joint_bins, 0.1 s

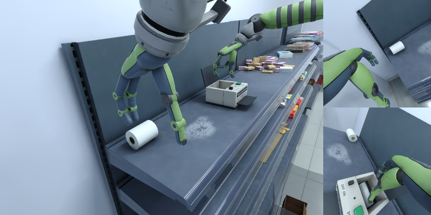R joints 3 22 6 79 11 49 -52, 706 -232 140, 8 8 -99, 72 68 12, 37, tips 15 3 146, 15 77 143, 6 34 81. L joints 8 -5 3 94 -16 52 -6, 549 399 221, 0 0 -100, -100 0 0, 108, tips 15 21 143, 23 -102 144, 6 -103 144. Torso joints 510. Camera 336 584 384, 65 -64 -41, -73 -67 -10

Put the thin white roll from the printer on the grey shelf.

129 129 129 127 129 128 126 79 128 128 128 128 128 128 128 128 128 128 128 128 128 128 128 128 235 128 128 128 128 128 128 128 128 128 128
